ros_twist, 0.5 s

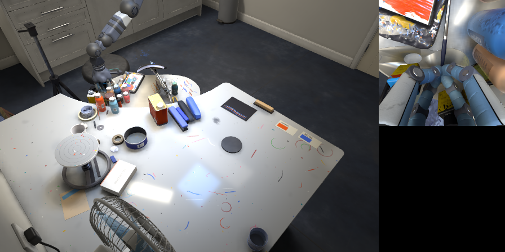R 435 -21 17, 0 0 -100, 100 6 0, 0, tips 0 -7 146, 8 0 147, -1 8 146, -10 0 147. Base. Camera 973 1041 953, -51 -44 -74, -66 76 1

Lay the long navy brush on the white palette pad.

twist: {linear: {x: 0.001, y: 0.001, z: 0.036}, angular: {x: 0.00, y: -0.03, z: 0.02}}
gripper: {position: 0.000}
thumb: {thumb_x: 0.000, thumb_y: 0.007, thumb_z: -0.004}
index: {index_x: -0.008, index_y: 0.000, index_z: -0.005}
middle: {middle_x: 0.000, middle_y: -0.008, middle_z: -0.005}
ring: {ring_x: 0.006, ring_y: 0.000, ring_z: -0.005}
cmd_vel: {linear: {x: 0.000, y: 0.000}, angular: {z: 0.000}}
